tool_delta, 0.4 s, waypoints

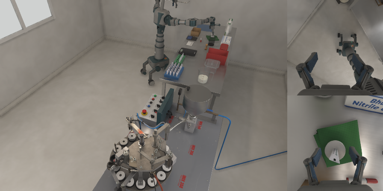R 1009 1254 2801, 25 97 -4, -19 1 -98, 80. L 511 1088 3496, 0 100 0, 37 0 -93, 96. Base. Camera 1297, -1 66 75, 100 1 0

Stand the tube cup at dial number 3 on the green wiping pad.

R499500485500501500516 L500500500500500500500 B500500500
